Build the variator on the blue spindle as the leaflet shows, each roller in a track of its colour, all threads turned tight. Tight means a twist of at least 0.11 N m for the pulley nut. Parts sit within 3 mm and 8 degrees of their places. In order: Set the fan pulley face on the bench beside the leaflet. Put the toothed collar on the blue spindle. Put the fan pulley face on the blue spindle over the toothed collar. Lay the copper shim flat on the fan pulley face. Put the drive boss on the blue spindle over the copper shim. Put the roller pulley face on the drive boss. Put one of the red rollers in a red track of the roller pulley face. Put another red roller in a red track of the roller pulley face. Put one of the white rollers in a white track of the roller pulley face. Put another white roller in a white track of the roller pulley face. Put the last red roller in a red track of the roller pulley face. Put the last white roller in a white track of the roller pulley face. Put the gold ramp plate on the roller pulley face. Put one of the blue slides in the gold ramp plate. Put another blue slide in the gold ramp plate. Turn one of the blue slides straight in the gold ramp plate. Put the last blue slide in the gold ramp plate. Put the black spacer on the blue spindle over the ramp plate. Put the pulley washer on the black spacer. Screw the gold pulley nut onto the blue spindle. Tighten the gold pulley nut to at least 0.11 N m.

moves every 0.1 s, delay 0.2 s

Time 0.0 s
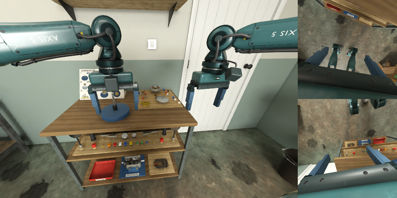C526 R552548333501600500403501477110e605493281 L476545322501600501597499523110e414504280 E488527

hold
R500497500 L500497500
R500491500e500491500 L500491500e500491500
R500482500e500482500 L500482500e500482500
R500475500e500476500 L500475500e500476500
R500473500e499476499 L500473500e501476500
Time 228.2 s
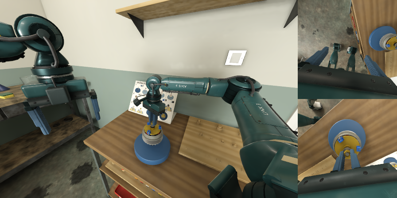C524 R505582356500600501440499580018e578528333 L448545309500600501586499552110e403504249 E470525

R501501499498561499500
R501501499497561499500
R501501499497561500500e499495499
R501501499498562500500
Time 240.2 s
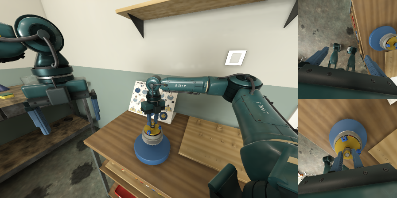C524 R505583357500600500581500558027e577526333 L448546309500600501586499552110e403504249 E470525

R500500500501439501500e501503500
R500500500502439501500
R500500500502439501500
R500500500501439500500
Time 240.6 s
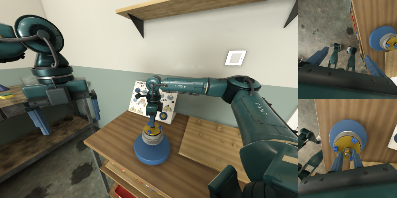C524 R505583356500600499507501600027e577528333 L448546309500600501586499552110e403504249 E470525

R500500500501438500500e499501501
R500500500501438500500
R500500500501439500500
R500500500501439500500
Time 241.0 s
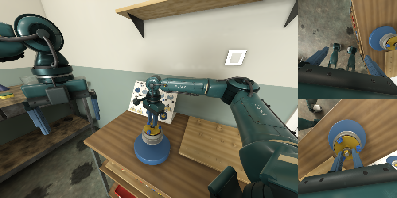C524 R505583357500600500428500570027e577529334 L448545309500600501586499552110e403504249 E470525

R500500500501439501500e500501500
R500500500501438501500
R500499500501440500500
R500500500501458500500
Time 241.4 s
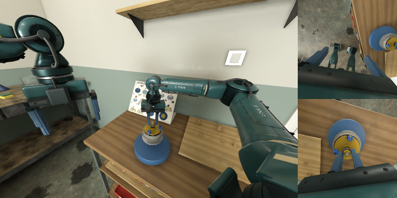C524 R505583356500600500401500490027e577530334 L448546309500600501586499552110e403504249 E470525

hold
R500500500500496500500
hold
hold
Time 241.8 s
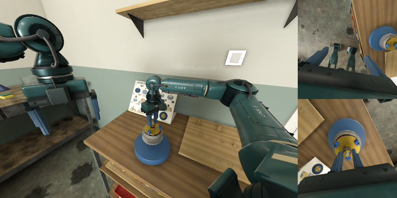C524 R505583356500600500423500436027e577531334 L448545309500600501586499552110e403504249 E470525

R500500500500501500480
R500500500500505501500
R500500500500525500500
R500500499499547500500e500495499
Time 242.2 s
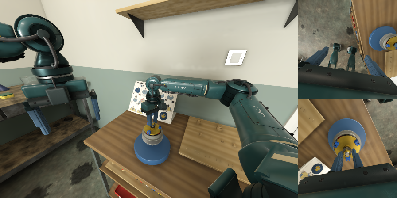C524 R505583357500600500423500436025e577531334 L448545309500600501586499552110e403504249 E470525

R500500499499559500500
R500500499498561500500
R500500499498561500500
R500500499498561500500e500496499
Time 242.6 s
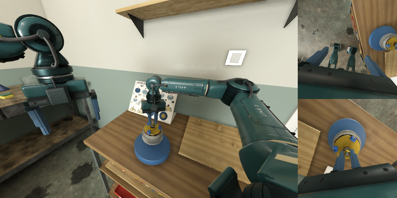C524 R505583357500600501401500486018e578530334 L448546309500600501586499552110e403504249 E470525

R499500499499561500500
R499500499498561500500
R499500499498561500500
R499500499498562500500e500495499
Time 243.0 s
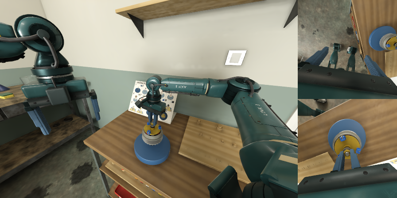C524 R505583357500600501425500566018e578529333 L448545309500600501586499552110e403504249 E470525

R499500500499562500500
R498500500498561500500
R498500500498561500500
R498500500498561500500e498494499
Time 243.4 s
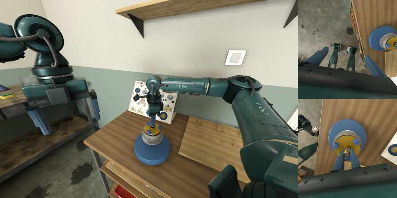C524 R505583356500600501503499600018e578528333 L448545309500600501586499552110e403504249 E470525

R499500501498562500500
R499500501498562500500
R499500501499561500500
R499500501499561500500e500495499
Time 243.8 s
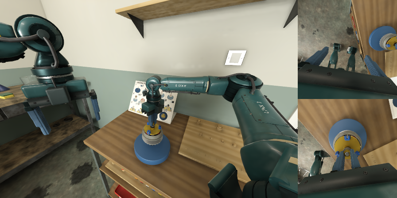C524 R505583356501600500585499553018e577525333 L448545309500600501586499552110e403504249 E470525

R499500501499562500500
R499500501499562500500
R500500501499561500500e498495499
R500500501498561500500
